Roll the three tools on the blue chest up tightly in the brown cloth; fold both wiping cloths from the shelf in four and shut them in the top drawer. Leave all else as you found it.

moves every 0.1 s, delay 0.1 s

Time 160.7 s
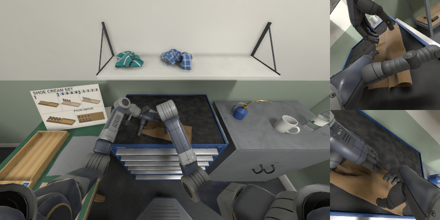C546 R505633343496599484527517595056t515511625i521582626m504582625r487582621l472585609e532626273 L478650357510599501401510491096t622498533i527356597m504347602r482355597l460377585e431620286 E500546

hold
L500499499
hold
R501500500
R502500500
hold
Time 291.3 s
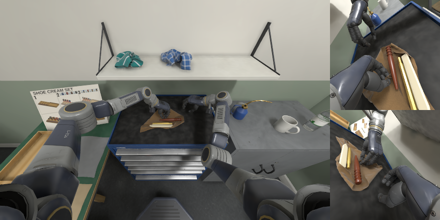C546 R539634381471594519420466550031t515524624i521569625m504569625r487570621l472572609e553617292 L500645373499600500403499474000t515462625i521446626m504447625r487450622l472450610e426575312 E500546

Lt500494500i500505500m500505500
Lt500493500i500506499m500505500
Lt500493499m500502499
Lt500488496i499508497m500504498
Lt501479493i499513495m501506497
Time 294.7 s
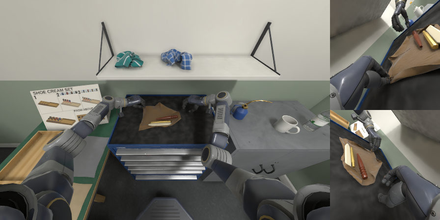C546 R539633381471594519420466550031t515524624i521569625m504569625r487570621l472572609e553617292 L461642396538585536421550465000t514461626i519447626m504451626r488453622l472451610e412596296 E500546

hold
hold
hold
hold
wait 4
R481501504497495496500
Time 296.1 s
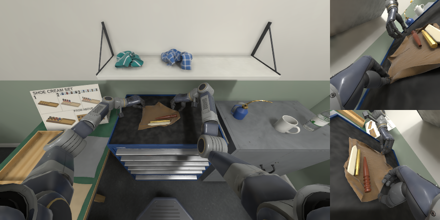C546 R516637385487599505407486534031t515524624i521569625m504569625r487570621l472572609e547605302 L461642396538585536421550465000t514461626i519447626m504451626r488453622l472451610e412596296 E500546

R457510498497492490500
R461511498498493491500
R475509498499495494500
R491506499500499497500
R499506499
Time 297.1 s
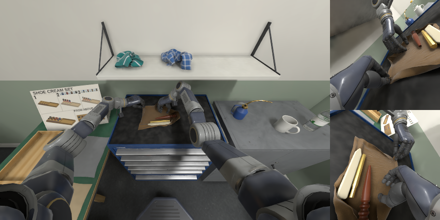C546 R500644385502600500403502524030t515524624i521569625m504569625r487570621l472572609e540595307 L461642396538585536421550465000t514461626i519447626m504451626r488453622l472451610e412596296 E500546

Rm500501500
Rm500501501
hold
Rm500501501
Ri500501501m500502501
hold
hold
hold
hold
Ri500502500
hold
hold
Rm500502500
hold
Ri501501500
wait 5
Ri499501499m501501500
hold
Rm500501500r500499500l500499500
Rt500505499i500497500m500499500r500495500l500495500
Rt501512498i500493500m499497500
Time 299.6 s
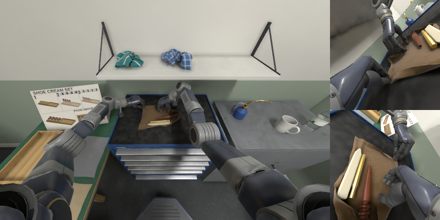C546 R500644385501600500403502524031t515524624i521570624m504570625r487569621l472571610e540595307 L461642396538585536421550465000t514461626i519447626m504451626r488453622l472451610e412596296 E500546

Rt501519495i500490498m500495499
Rt501514496r500498500l500498500
Rt500505499i500496499r500497500l500497500
Rt500496502i500500501m500499500r500497500
Rt499493503i500502502m500500501l500498500
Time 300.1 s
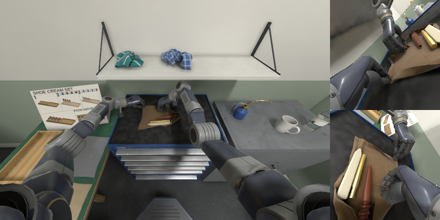C546 R500644385502600500403502524008t516540620i521560623m504565624r487563622l472565610e540595307 L461642396538585536421550465000t514461626i519447626m504451626r488453622l472451610e412596296 E500546

Rt499493502r500498500l500498500
Rt499495502m500499501r500498500l500497500
Rr500497500
Rt500498501
Rl500499500
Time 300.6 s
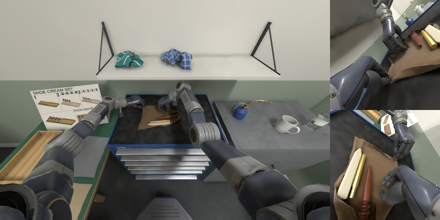C546 R500644385502600500403502524016t515532624i521562625m504564625r487559621l472561609e540595307 L461642396538585536421550465000t514461626i519447626m504451626r488453622l472451610e412596296 E500546

Rt501504499i500498500m500498500r500499500
R499500498t501510497i500495499m500496499
R498500499t501515496i500493498m500495499
R498500499t501512496i500494498m500496499r500499500l500499500
R498500499i500495499m500497500r500498500l500498500
R498499498t501506498m500498500l500497500
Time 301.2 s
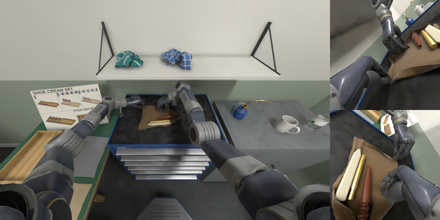C546 R498645385502600499403502524000t516543621i521557624m504559624r487558622l472560609e539593307 L461642396538585536421550465000t514461626i519447626m504451626r488453622l472451610e412596296 E500546

R498499498m500498500r500498500
R498499499t501507498i500495499r500498500
R498499499i499494498m500498499l501499500
R498500499t501508497r500498500l501498500
R498500498m500497499
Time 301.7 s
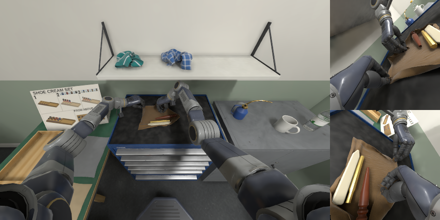C546 R497644386502600499403502524000t516542622i521556624m504557624r488555622l472557610e538592308 L461642396538585536421550465000t514461626i519447626m504451626r488453622l472451610e412596296 E500546

hold
Rm500498500
Ri500493498
hold
Rt501509497m500498499
Rm500497499r500499500l500499500
hold
hold
Ri500492497
Rt501510496
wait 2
R503496499501501503500
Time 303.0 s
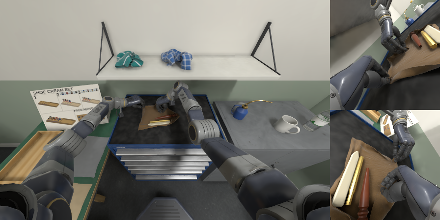C546 R496644386501600500403502524000t516542622i521556625m504556624r488553622l473555609e538592308 L461642396538585536421550465000t514461626i519447626m504451626r488453622l472451610e412596296 E500546

R505492500502502506500
R506490501502502508500
R506490500502502508500
R504493499
hold
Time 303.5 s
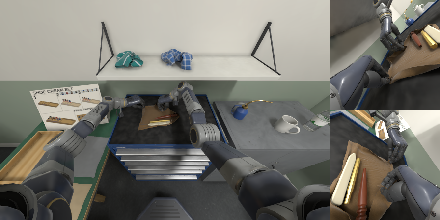C546 R498641387490599503404490527000t516542622i521556625m504556624r488553622l473555609e540597306 L461642396538585536421550465000t514461626i519447626m504451626r488453622l472451610e411596296 E500546

hold
hold
hold
hold
R502499497
R502498497
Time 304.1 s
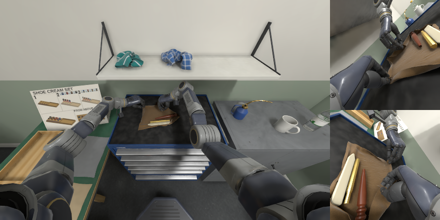C546 R498640387490599503404490527000t516542622i521556625m504556624r488553622l473555609e540597306 L461642396538585536421550465000t514461626i519447626m504451626r488453622l472451610e411596296 E500546

hold
R501499498
hold
hold
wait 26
R510493505504503505500
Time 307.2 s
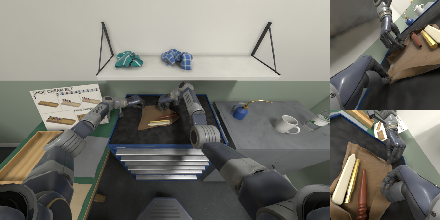C546 R498640387490599503404490527000t516542622i521556625m504556624r488553622l473555609e540597306 L461642396538585536421550465000t514461626i519447626m504451626r488453622l472451610e412596296 E500546

R519487512507506510500
R523489514508508511500
R523493514509508511500
R524498514509508510500
R524501514509509509500
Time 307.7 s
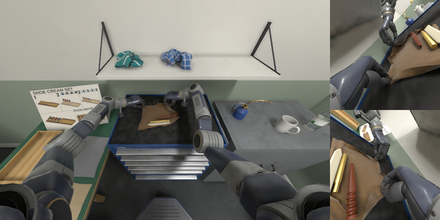C546 R509636396473594521413467537000t516543622i521556625m504556624r488553622l473555609e545604302 L461642396538585536421550465000t514461626i519447626m504451626r488453622l472451610e411596296 E500546

R524505513509509508500
R524508513508509507500
R523513512507510506500
R521514510507510504500
R514509505
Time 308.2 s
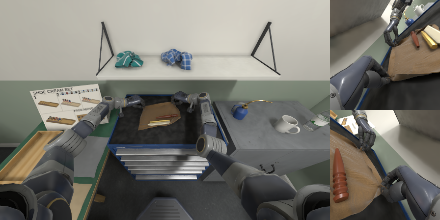C546 R521641404467586539426451545000t515543622i521556625m504559626r488553622l473555609e548609299 L461642396538585536421550465000t514460626i519447626m503450627r488453622l472451610e412596296 E500546

R506502502
hold
R502498499500501500500
hold
hold
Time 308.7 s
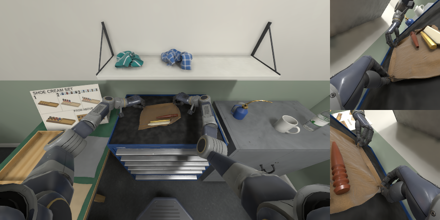C546 R522642405467585540427450546000t515543622i521556625m504560626r488553622l473555609e549609299 L461642396538585536421550465000t514460626i519447626m503450627r488453622l472451610e412596297 E500546

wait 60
Rt502508497i499493498 L497498499t502477492m501507496r500499500l500499500
R503498499t501501499i500499499m500499498r500505501l499505500 L496498500t502488496i502506498m500499498r499492500l499494501
R504497500t500489502i500508500m500505499r500512500l498511500 L495498500t501506499i503490501m500489499r499485501l498481501
R504497500t500482503i500513501m500510500r500516500l500511500 L496498499t501515499i502489499m501484499r500483500l501480500
R502497499t500482503i500513501m500510501l499512500 L498497499t500518498i500484499m501485499r500483500l501485499
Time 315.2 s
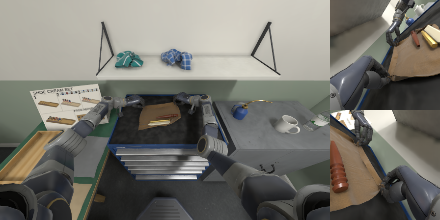C546 R523642405467585541427450546014t515534623i521563625m504564625r487563622l471564610e549609299 L459642396538585536421550465008t515464625i521441627m504441626r487440622l471436611e412596297 E500546

R502498498t500490501i500507500l501508500 Lt500513499i500489498m500489499r501490499l502493499
Ri500502500m500502500 L500498498t500505500i500494500l501497499
Li500499500
hold
hold
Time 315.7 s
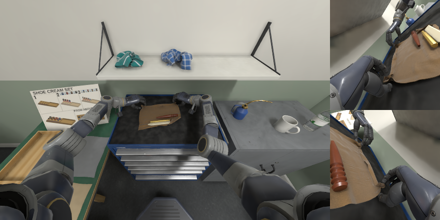C546 R524642405467585540427450546030t515525624i521570625m504570625r487570622l472572610e549609299 L459641396538585536421550465031t515476625i521430626m504430625r488430621l473429609e411595297 E500546

hold
hold
R500498499 L501499498
hold
L501499498
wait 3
Le506504501
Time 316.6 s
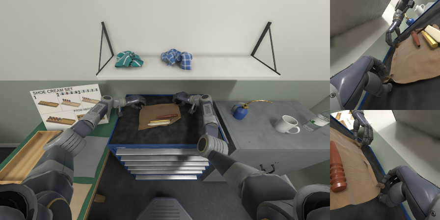C546 R523641405467585540427450546030t515525624i521570625m504570625r487570622l472572610e549609299 L459641396538585536421550465031t515476625i521430625m504430625r488430621l473428609e411595297 E500546

Le509509500
Le510510500
Le511510500
Le512509501
Le513508501
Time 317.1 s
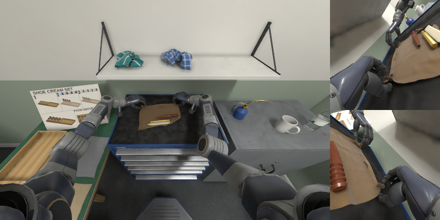C546 R523641405467585540427450546030t515525624i521570625m504570625r487570622l472572610e549609299 L459641396538585536421550465031t515476625i521430625m504430625r488430621l473428609e416601296 E500546

Le513508501
Le513507502
Le513506502
Le514505503
R501497498500501500500 L501496497499499500500e512506501
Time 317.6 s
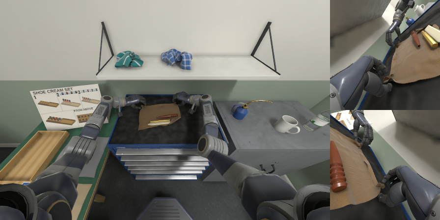C546 R523641405467585540427450546030t515525624i521570625m504570625r487570622l472572610e549609299 L459641396538585536421550465031t515476625i521430625m504430625r488430621l473428609e422606295 E500546

R503487495499504499500 L497485494497496501500e503508494
R504479492497507498500 L493477491495492502500
R501483489495508497500 L492481487493490501500
R497491488495508498500 L494489484492490500500
R494495489495509498500 L496493483493489500500
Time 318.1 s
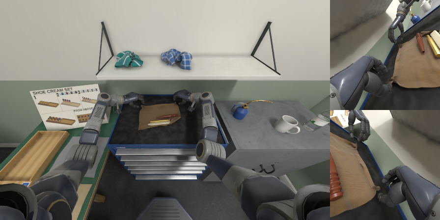C546 R524635402475589539430455556030t515525624i521570625m504570625r487570622l472572610e546614294 L456634392532589532425545451031t515476625i521430625m504430625r488430621l473428609e420612289 E500546

R494497489494509498500 L498495482493489500500
R493497487495509498500 L498495480493490500500
R491497486495509498500 L498495479493490500500
R489497486495509498500 L499496479493489500500
R489497486495508498500 L499497479493489500500
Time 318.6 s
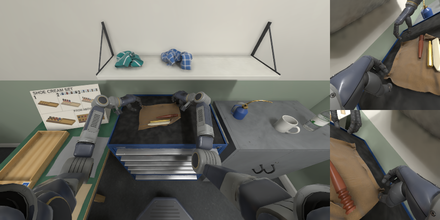C546 R520633396484593533440464572030t515525624i521570625m504570625r487570622l472572610e541619288 L454632382526593526438537431031t515476625i521430625m504430625r488430621l473428609e418619278 E500546

R490498486495508499500 L499498480492490499500
R490499486494509499500 L500498481492490499500
R490499487494509498500 L501499483493489500500
R491499488495509498500 L501499484494489499500
R492500488494508499500 L502499484494489499500
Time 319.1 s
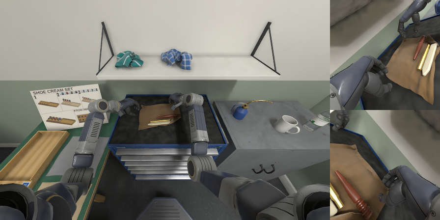C546 R515633388492596525453474584030t515525624i521570625m504570625r487570622l472572610e537621283 L453631371523596518455527415031t515476625i521430625m504430625r488430621l473428609e420624271 E500546

R493500488494508499500 L502500484494489499500
R493500489494508499500 L502501485494489498500
R493501489494508499500 L502501485494489498500
R493501490494509499500 L502501486494489499500
R493503490494509499500 L503501486494489499500e502502495
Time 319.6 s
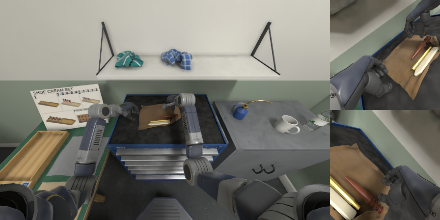C546 R510634382497599515467485593030t515525624i521570625m504570625r487570622l472572610e533621282 L454632363523597512476518405031t515476625i521430625m504430625r488430621l473428609e423628267 E500546

R493503490494508500500 L504501486494489498500
R493503489494508500500e489496499 L503502486494489498500
R494504490494509499500 L504503487494489499500
R494504491495508499500 L504503489495490499500
L503502493497495499500
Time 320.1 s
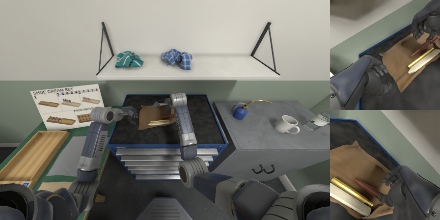C546 R506636377500600504483496599030t515525624i521570625m504570625r487570622l472572610e528620281 L456633356524597507497507400031t515476625i521430625m504430625r488430621l473428609e426630264 E500546

R500500498499501500500 L502500497
hold
hold
hold
R501500498
R500504498
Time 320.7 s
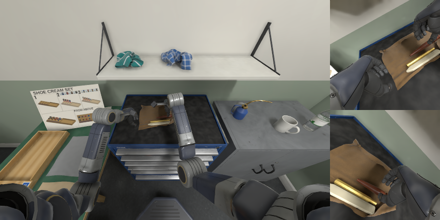C546 R506637376500600502486498599030t515525624i521570625m504570625r487570622l472572610e528620281 L456634355524597505500506400031t515476625i521430625m504430625r488430621l473428609e426630264 E500546

R500508498499501500500
R500510498
R500510499499501500500
R501510499
R501508498
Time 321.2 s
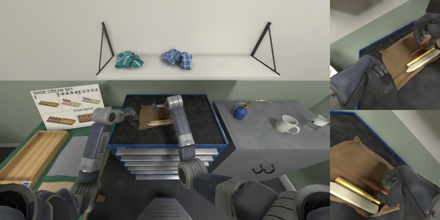C546 R505642376500600500487500599030t515525624i521570625m504570625r487570622l472572610e528621280 L456634355524597505500506400031t515476625i521430625m504430625r488430621l473428609e426630264 E500546

R501505498
hold
hold
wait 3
R501500499
hold
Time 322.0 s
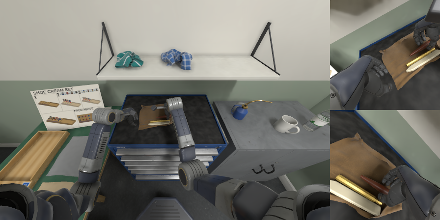C546 R505644375500600500487500599030t515525624i521570625m504570625r487570622l472572610e529621280 L456634355524597505500506400031t515476625i521430625m504430625r488430621l473428609e426630264 E500546

Rt500499500
hold
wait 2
Rt500504500i500495500m500495500r500495500l500495500
hold
Rt500504500i500495500m500495500r500495500l500495500
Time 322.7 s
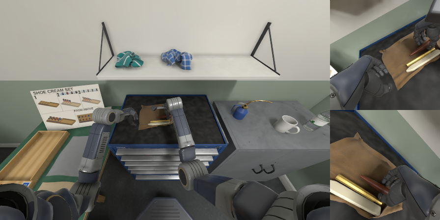C546 R506644376500600500487500599024t515527624i521566625m504566626r487566622l472568610e529621279 L456634355524597505500506400031t515476625i521430625m504430625r488430621l473428609e426630264 E500546

Rt500504500i500495500m500494500r500494500l500494500
Rt500504500i500495500m500495500r500495500l500494500
Rt500499500i500494500m500494500r500494500l500494500
Rt500506499i500497499m500499499
Rt501513496i500495498m500499498
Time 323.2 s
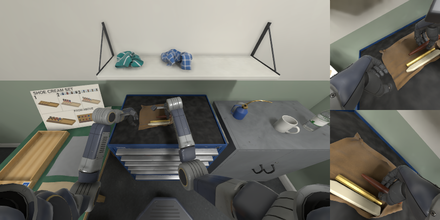C546 R506644376500600500487500599019t515527625i521561626m504560626r487559622l472560610e529621279 L456634355524597505500506400031t515476625i521430625m504430625r488430621l473428609e426630264 E500546

Rt501522494i499490496m500495497r500497499l500497500
Rt501520494m500494498r500496499
hold
hold
hold
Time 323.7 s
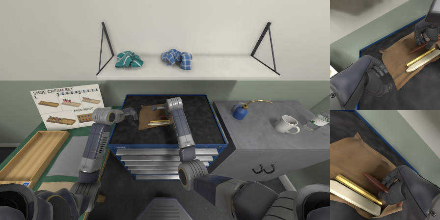C546 R505644376500600500487500599017t516530624i520562625m504560625r487558622l472557610e529621279 L456634355524597505500506400031t515476625i521430625m504430625r488430621l473428609e426630264 E500546

Rr501496499
hold
R501499498
hold
hold
hold
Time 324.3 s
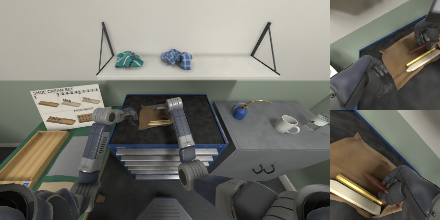C546 R506644375500600500487500599017t517529624i520562625m504560625r487557622l472557610e529621279 L456634355524597505500506400031t515476625i521430625m504430625r488430621l473428609e426630264 E500546

R499496500
R497493501
R494495502
R492498502
R491498501
R491499501
